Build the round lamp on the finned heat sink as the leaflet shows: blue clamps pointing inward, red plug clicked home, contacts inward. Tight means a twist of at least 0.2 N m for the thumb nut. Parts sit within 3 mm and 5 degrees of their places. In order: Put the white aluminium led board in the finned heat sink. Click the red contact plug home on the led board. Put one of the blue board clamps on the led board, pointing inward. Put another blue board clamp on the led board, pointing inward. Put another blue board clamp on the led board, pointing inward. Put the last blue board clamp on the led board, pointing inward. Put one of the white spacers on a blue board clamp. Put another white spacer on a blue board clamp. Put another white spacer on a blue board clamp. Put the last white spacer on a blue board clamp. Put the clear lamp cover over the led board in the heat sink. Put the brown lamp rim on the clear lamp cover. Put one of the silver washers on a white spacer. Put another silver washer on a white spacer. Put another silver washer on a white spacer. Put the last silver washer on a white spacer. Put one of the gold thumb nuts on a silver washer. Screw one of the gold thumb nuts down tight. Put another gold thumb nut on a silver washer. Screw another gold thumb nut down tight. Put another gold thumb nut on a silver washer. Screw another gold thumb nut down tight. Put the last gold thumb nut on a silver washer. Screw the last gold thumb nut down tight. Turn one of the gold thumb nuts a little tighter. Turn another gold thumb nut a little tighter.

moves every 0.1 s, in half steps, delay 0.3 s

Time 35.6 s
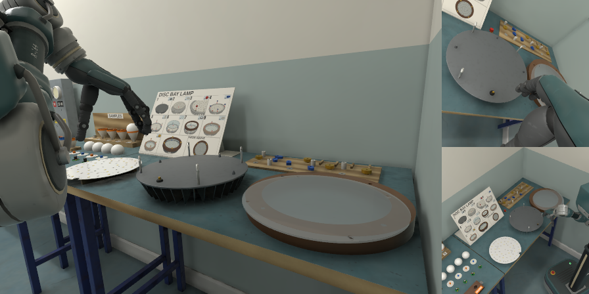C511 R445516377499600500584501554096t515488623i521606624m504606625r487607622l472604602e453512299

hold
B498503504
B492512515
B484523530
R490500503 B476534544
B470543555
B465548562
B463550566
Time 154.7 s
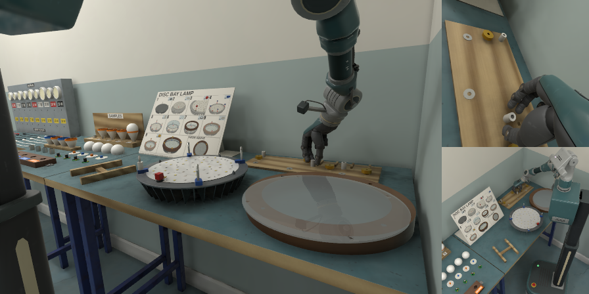C511 R569555444500600498479502598026t515526625i524567625m506567625r490540566l479539559e542455367

Rt500503500i499498500m501498500
R496498500t500506500i499496500m501495500
hold
Rt500505500i500496500m500495500
Rt500505500i500496500m500495500
Rt500505500i500496500m500495500
Rt499505500i500496500m500495500
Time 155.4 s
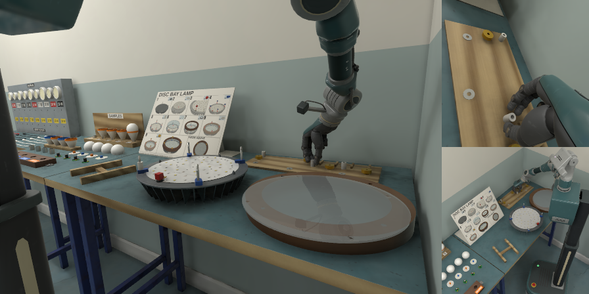C511 R569555444500600498479502598016t515531625i523563625m507562625r490540566l479539559e542455367

R496494498i500496500m500495500
R492478496500498500500t500500499i500497500m500500499
R482462493500490500500t501506498i500499499m499498498r500500499
R455458485500472500500t501511497i499498499m499496498r500500497l500500498
R426460473500452500500t501510497
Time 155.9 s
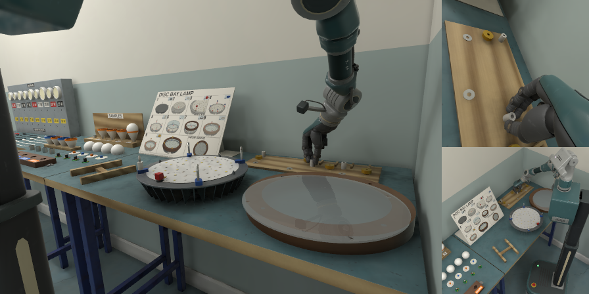C511 R569554443500600498479502598008t515534625i524558626m507557626r490540566l479539559e542454366

R404458466500438500500t501506498m500497499r500500497l501500497
R392454463500432500500t501506498i499495498r500500497
R386454461500428502500m500497498l501501498
R386454461498426502500t501508498r500500497l500500498
R386452461498426502500m500497499l500500498
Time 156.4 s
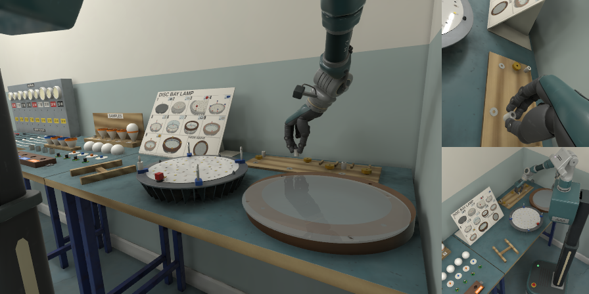C511 R549542437501600499439501579006t515537624i523559626m506556625r490540562l479540556e544444358

R388454461500428502500r500501497l500500498
R398458464500434502500r500501497l500501498
R412466468498442502500
R439486480498460502500
R467506490500480502500t500507498r500501499l500501498
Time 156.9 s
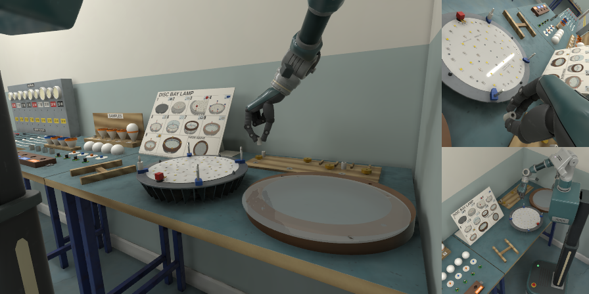C511 R521530426501600500403501525006t515537624i523559625m506556625r490541558l479540553e545439355

R486510495t500506498m500498499
R496504496500498500500t500505498i500496499r500502500l500501500
R498500498r500501501l501500501
hold
R498500502t501505499i499497499l501499501
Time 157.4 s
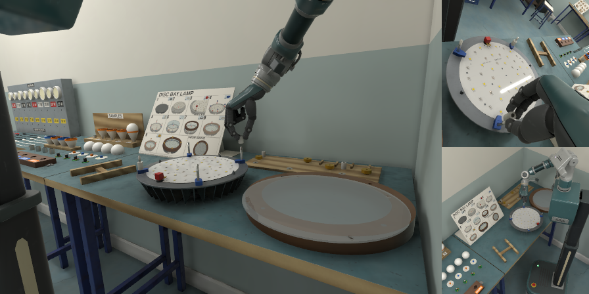C511 R512529424500600499400500506006t515537624i523559625m506556625r490542557l478542551e545441356

R497506510498500502500
R499514516
R499518512
R500516504
R498510498500500500500
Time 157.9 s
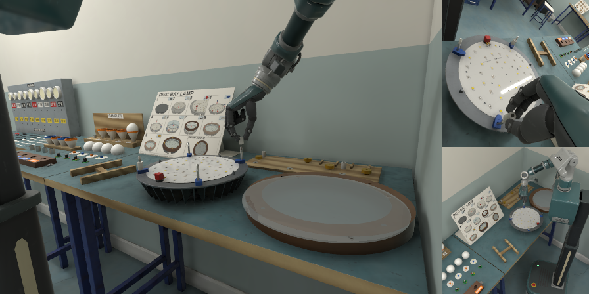C511 R512531426499600498400499506006t515536624i524558625m506556625r490543558l479541553e545443359

hold
hold
hold
R496516500
R496534500
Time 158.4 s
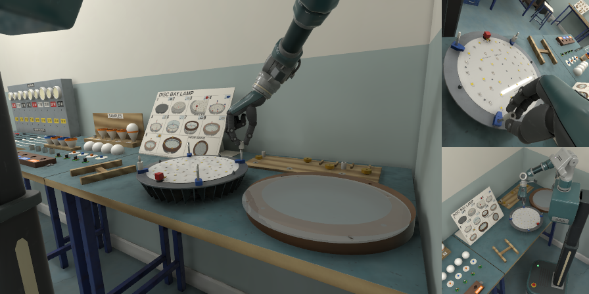C511 R513534426499600498400499506006t515536624i524559625m506556625r490543558l479541553e544445360

R496540498e497516514
R498534498e499508516
R498518500502500500500e499504508
Re500502502
hold
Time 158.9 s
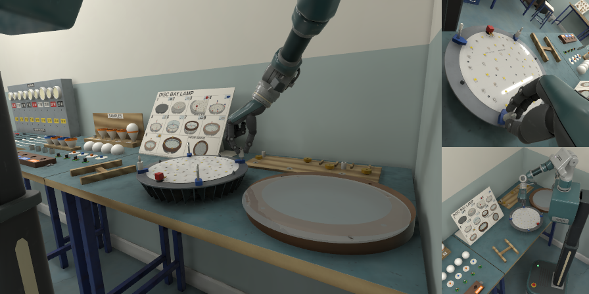C511 R513541426499600498400499506006t515536624i524559625m506556625r490543558l479541553e544448363

Rm500499500
Rt501504499
Rt500501500i500499500
Rt500499500i500501500m500501500
Rt500499500i500502500
Rt500498500i500502500m500502500
Rt500497500i500503500m500503500
R498496498t500494500i500505500m500507500r500499501l500500501
R496484498t500493500i500507500m500509500r500500502l500499504
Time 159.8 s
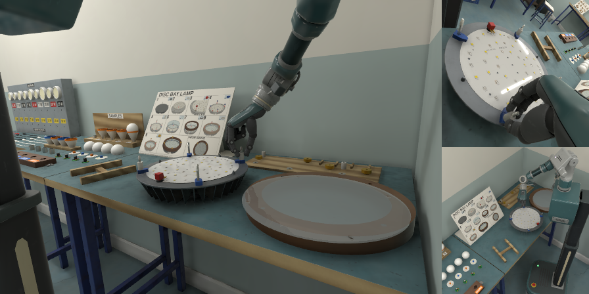C511 R513542426498600499400498506009t515535625i524560625m506557625r490543558l479541553e544448363

R496468500t500494500i500505500r500497504
R498456502500502500500r500497504
R501454508500508500500r500498504l500500502
R514472535502526502500l500500502
R528496566506546502500r500500502
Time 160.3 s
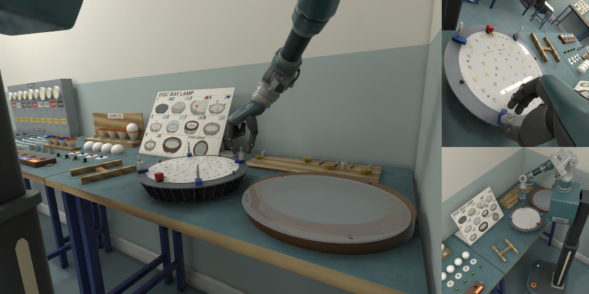C511 R512536426498600499400498506025t515527625i524567625m506567625r490540562l479540556e544445361

R537516588508560502500r500500502
R540522601508568501500l500500501
R542524603508570499500r500501501
R542524603510572499500
R540524603510572497500l501499501
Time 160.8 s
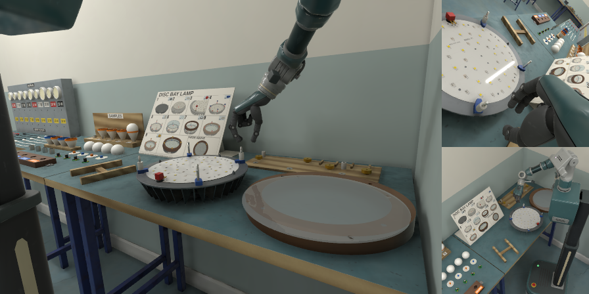C511 R519535442497600503409496541026t515526625i524567625m506567625r490539565l478540558e544448364

R540522601510570495500e489522549
R534520590508562495500e488512555
R529518578508554495500e488504557
R520512559506542494500e491498554
R513506543504530496500e491498544
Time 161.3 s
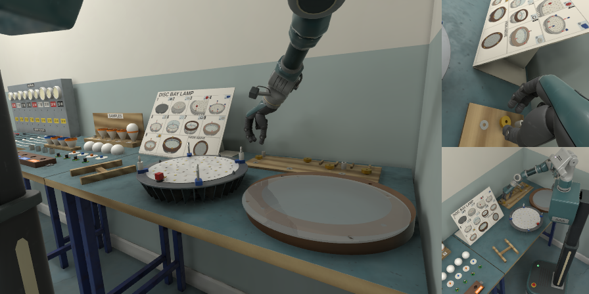C511 R531542470504599510452493588026t515526625i524567625m506567625r490540566l479539560e541454376

R504502524504516498500e493502524
R499500508502506498500e496502508
Re498502504
R496498496
hold
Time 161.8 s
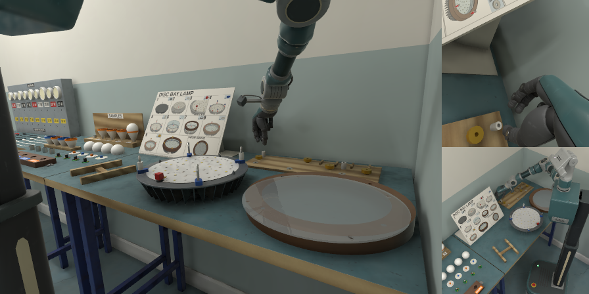C511 R536545483509599512479491597026t515526625i524567625m506567625r490540566l479539560e539454385

hold
R496510494
R499524490500502500500
R499532490
R499532492
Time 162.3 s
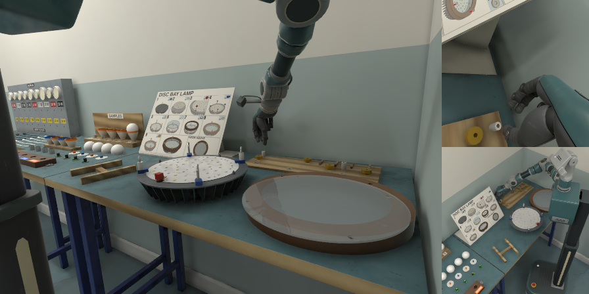C511 R536546482510599511479491597026t515526625i524567625m506567625r490540566l479539560e539454385

R496528494
R494524496
R494512498500500500500
hold
hold
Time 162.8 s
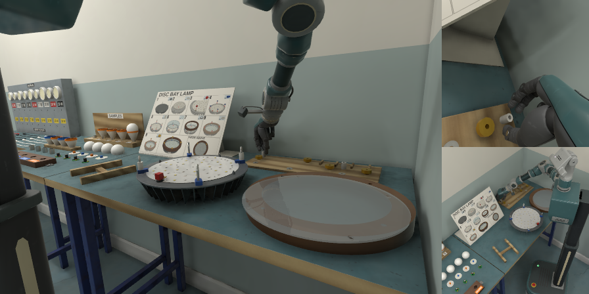C511 R537555481509599511480491597026t515526625i524567625m506567625r490540566l479539560e537459387

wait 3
R492496498
hold
hold
R494496498
hold
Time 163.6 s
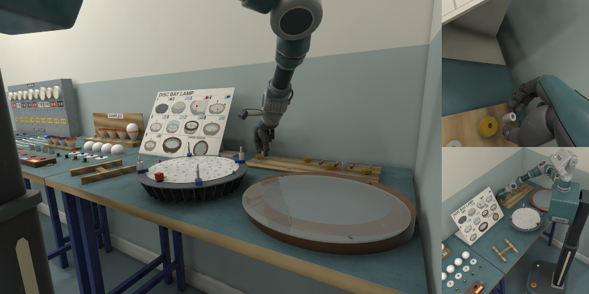C511 R536555481509599511480491597026t515526625i524567625m506567625r490540566l479539560e537459387

Rt500503500i500498500m500498500
Rt500506500i500495500m500495500
hold
Rt500505500i500495500m500495500
Rt500505500i500495500m500495500
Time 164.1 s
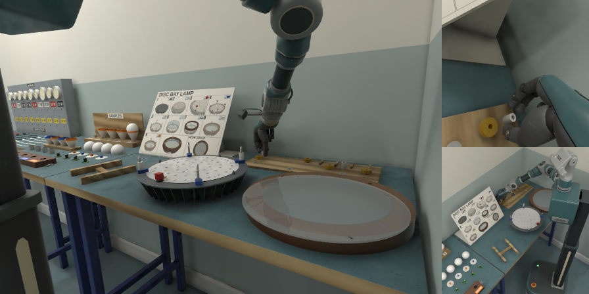C511 R536555481509599511480491597022t515529625i524566625m506565625r490540566l479539560e537459387

Rt500505500i500495500m500495500
Rt500505500i500495500m500495500
Rt500506500i500495500m500495500
R494494498t500500499i500495500m500500499
R494476498t500504498i499499499m500498498
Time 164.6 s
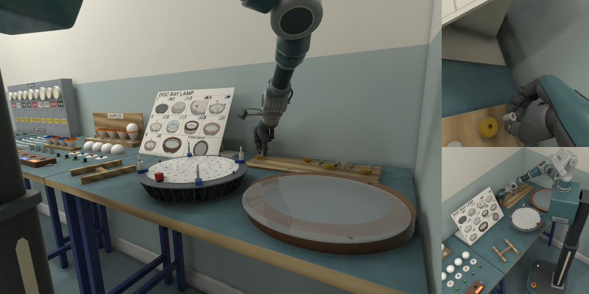C511 R536555481509599511480491597008t515535625i524558625m506558626r490540566l479539560e537459387

R492456496t501509497i499498499m500496498r500500498l500500498
R477442489500492500500r500500497l500500497
R455442477500480500500e518464473
R424450465500466500500t500507498i499496498r500500497l501500497
R399462454500454500500t500507498r500500497
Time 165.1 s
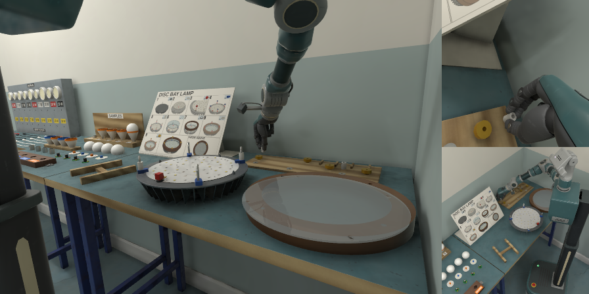C511 R534546479509599511475491597006t516537625i524557626m507558626r490540564l479539558e540455384

R385468447500448500500t500508497m499495498l501501498
R383468447500448502500t500509497i499496499r500500497l500500498
R383468447500448502500l500500498
R385468447500448502500r499501497l500500498
R385470447500446502500i499495498l500501498
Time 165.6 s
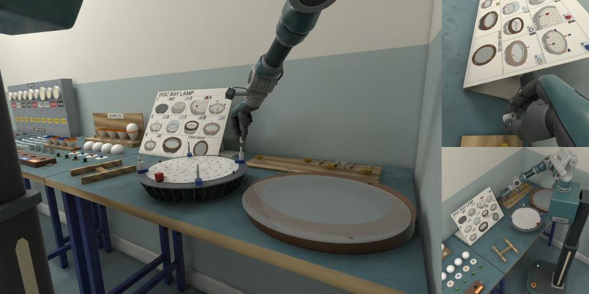C511 R510537468504599514441491580005t515537624i524557625m506557626r491540560l479540555e543449376

R385468449500448500500e499498510
R393472453500452500500e499496518
R408476460500458502500r500501499l500501499
R436494470498470502500
R465510484498484500500t500508498i499497499r500501499l500501499
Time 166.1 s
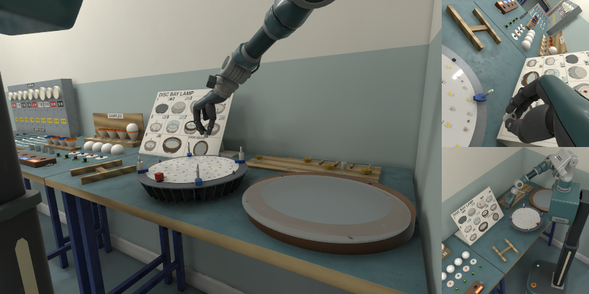C511 R479528453495599515409490541005t515537624i524557625m506557626r490541557l479540552e543448376

R484514493500494500500t500507498m500496498r500502500
Rt500506498i500497499r500501501l500500501
hold
Rt500507498m500497499
hold
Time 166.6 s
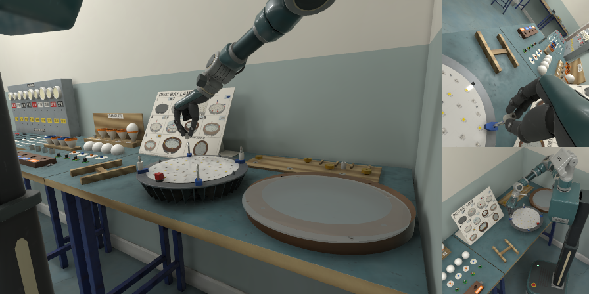C511 R472529450493599514406489531005t515537625i523557625m506557625r490543557l478541551e542450379

hold
R498500498
R500500498
hold
R498500500
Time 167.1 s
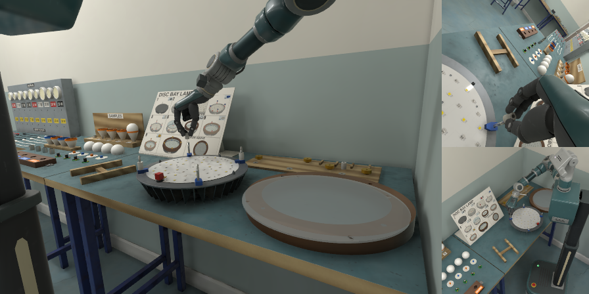C511 R472529450493599514406489531005t515537625i524557625m506557626r490542558l478541552e542450379

hold
hold
R496506508
R495514514498500498500
R495518512
R496516504
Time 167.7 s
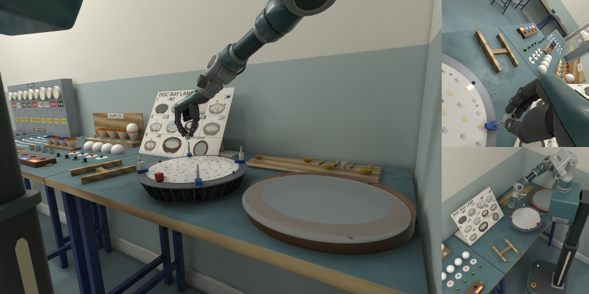C511 R472530451493599514406489531005t515537625i524557625m506557626r490542558l478541552e542451379

R498510500
hold
hold
R496518498
R498536498
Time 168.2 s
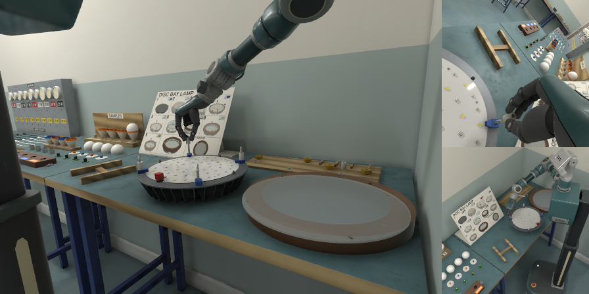C511 R472534453494599513406490531005t515537625i524557625m506557626r490542558l478541552e541453382

R498540500
R498532500
R498518498
hold
R498502500
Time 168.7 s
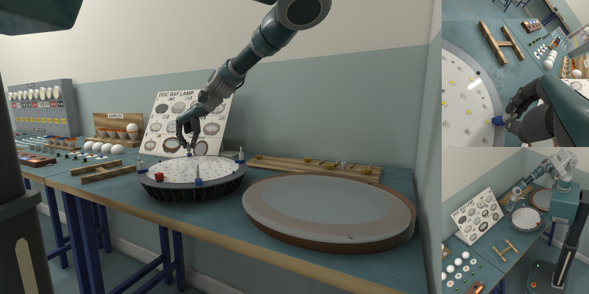C511 R472541453494599513405490531005t515537625i524556625m506557626r490542558l478541552e539457383

Rt500508498i499497499m500496498
Rt500506498m500497498
Rt500502500i500499500m500499500
Rt500499500i500501500m500501500
Rt500499500i500502500m500502500
Rt500498500i500502500m500503500
Rt500498500i500503500m500503500
R496496498t500494500i500506500m500506500r500499501l500500501
R496482498t500492500i500509500m500508500r500500503l501499504
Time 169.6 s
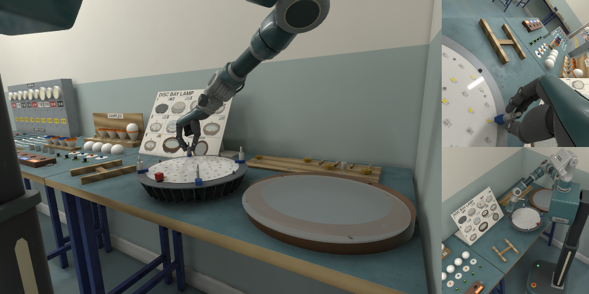C511 R472542453494599513405490531008t515535625i524558625m506558625r490542558l478541552e539457383

R498466498i500506500r500500504l500499503
R502452496r500500504l501498505
R510450497500504500500m500501500r500500503
R545470493498518498500
R581494487496534498500r500500502l500500502e517466447
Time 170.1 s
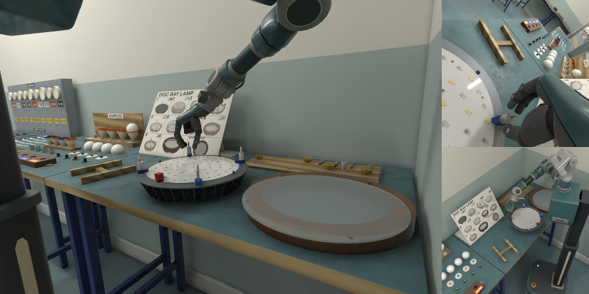C511 R472538453494599513405490531025t515527625i524567625m506567625r490542561l478540555e540454382

R605508483496542500500e516466439
R615510481496544500500r500499501e512470439
R617512481496546498500r500499501e508476444
R617512483496546498500e505476452
R615512483496546500500r500499501e503480460
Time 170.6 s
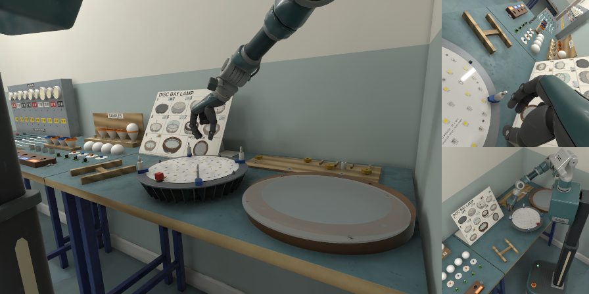C511 R495534450498599511419492558026t515526625i524567625m506568625r490542565l478539559e544446368

R617512481496546500500e502482468
R617512481496546500500i499501500
R617510483496546500500
R615510483496546500500
R615510483496546500500
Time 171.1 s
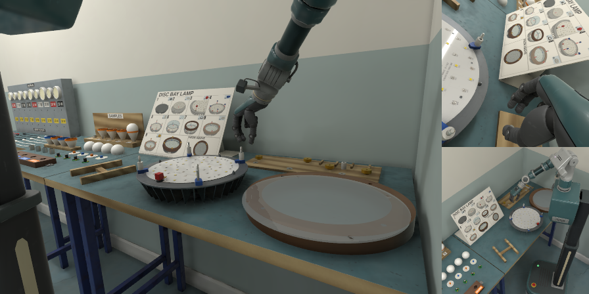C511 R524537446502600507447495585026t515526625i524567625m506568625r490540566l478539559e545441358

R615510483496546502500
R615512483496546502500
R615512481498546502500
R615510483498544502500
R605508485498540502500
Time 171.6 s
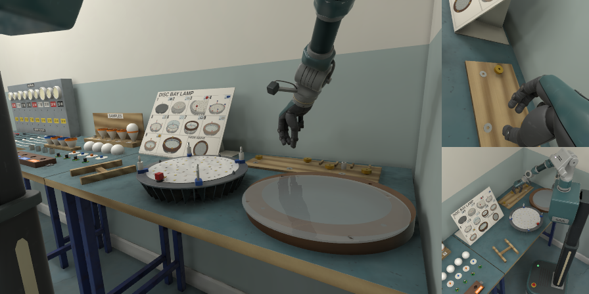C511 R560541441502600501492500600027t515526625i523568625m506568625r490540566l478539559e545441356

R589506486498536502500
R567504488498528500500e498514526
R545502493498518498500
R522498497500510498500
hold
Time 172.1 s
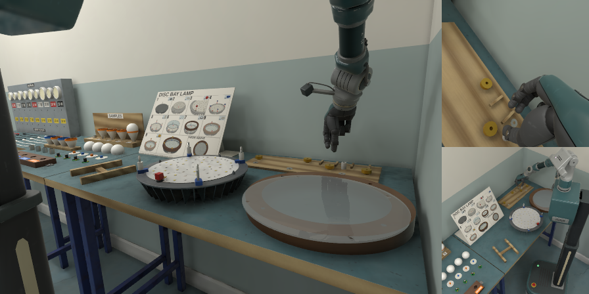C511 R585544438500600498525502597027t515526625i523568625m506568625r490540566l478539559e545445361

hold
hold
hold
hold
R494496500
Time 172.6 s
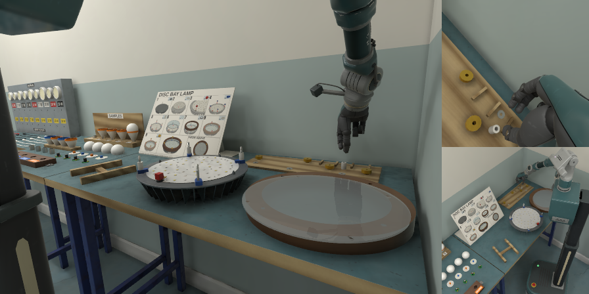C511 R590545437500600498531502595027t515526625i523568625m506568625r490540566l478539559e544445363

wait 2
R496496500
hold
R496498498
R493510490
R489524481500502500500
R489532481
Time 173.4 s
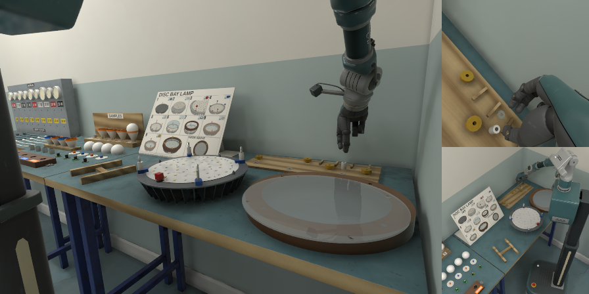C511 R590545437500600498531502595027t515526625i523568625m506568625r490540566l478539559e544445362

R491532487
R494528494
R494524498
R496514498
hold
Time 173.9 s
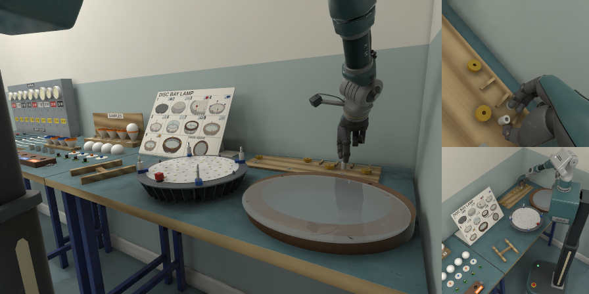C511 R588553434500600498531502595027t515526625i523568625m506568625r490540566l478539559e544450363

hold
hold
Rt500507499i500496500m500495500
hold
Rt500506500i500496500m500495500e496514496
Rt500504500i500496500m500495500
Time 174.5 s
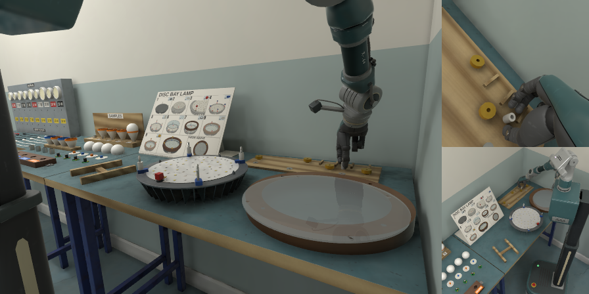C511 R588555433500600498531502595025t515527625i523567625m506567625r490540566l478539559e543451363

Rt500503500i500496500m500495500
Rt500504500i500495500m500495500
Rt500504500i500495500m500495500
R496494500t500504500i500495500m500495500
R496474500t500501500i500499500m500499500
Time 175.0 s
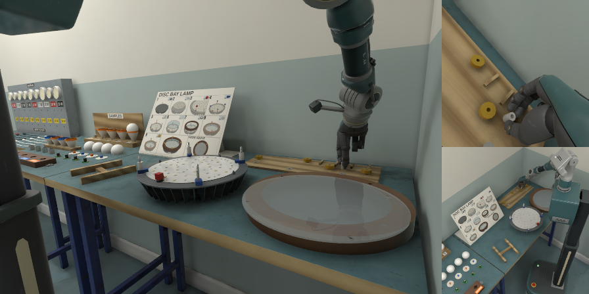C511 R588555433500600498531502595010t515535624i523560625m506558625r490540566l478539559e543452362

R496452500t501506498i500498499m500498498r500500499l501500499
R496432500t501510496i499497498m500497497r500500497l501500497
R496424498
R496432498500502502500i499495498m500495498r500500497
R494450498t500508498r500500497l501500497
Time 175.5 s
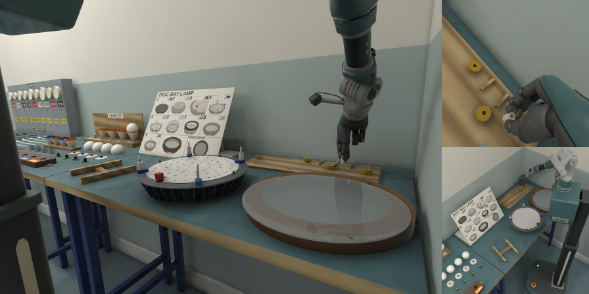C511 R588546434500600498531502595006t515537624i524558625m506556625r490540565l479539558e544446359

R496472500
R496488502i499495499r500500497
Rr500500497l500500498
hold
R492496498502496500500
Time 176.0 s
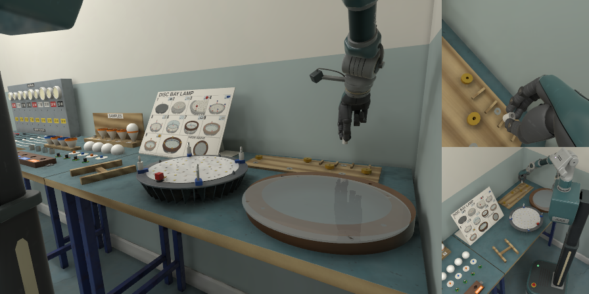C511 R588536433499600498532502595005t515537624i524558625m507556625r490540560l479539554e545439355

R473494488502482500500r499501498l500501499
R447492475500468498500
R420490461500450498500
R401490454500434500500r500501499l500501499
R389490449500426502500
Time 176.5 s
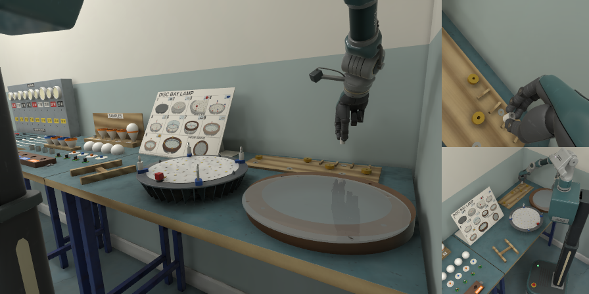C511 R583535431500600498520502598005t515537624i524558625m507556625r490541557l479540552e545437352

R385490447500422502500
R383490445500420502500r500502499l500501499
R381490442500420502500
R380490440498420502500
R380490440498420502500
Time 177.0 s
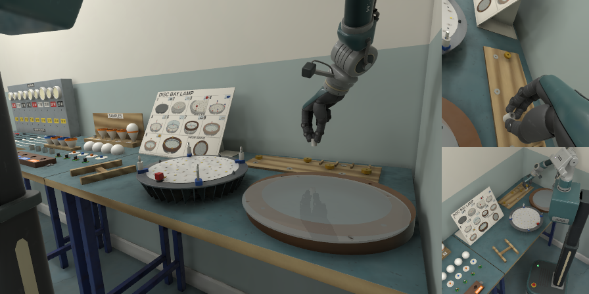C511 R555533417500600499455501589005t515537624i524558625m507556625r490542556l478541551e544427344

R382490440498420502500e497496488
R381492442498420502500
R383490443498420502500
R382492440498420502500
R381492442498420502500
